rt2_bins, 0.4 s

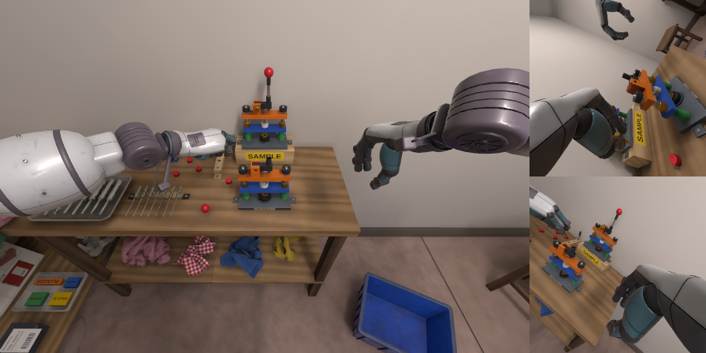R 586 -250 245, 0 0 -100, 99 17 0, 37, tips 21 30 153, 33 87 154, 9 87 155. L 761 130 169, 65 -17 -74, -17 92 -36, 4, tips 22 -44 153, 34 -66 154, 9 -71 154. Base. Head 0 46. Camera 215 0 619, 69 0 -72, 0 -100 0

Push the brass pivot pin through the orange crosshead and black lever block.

0 128 128 128 128 128 128 175 128 128 128 128 128 128 128 128 128 107 120 135 122 100 134 255 128 128 128 128 128 128 128 128 128 128 128 128 128 128
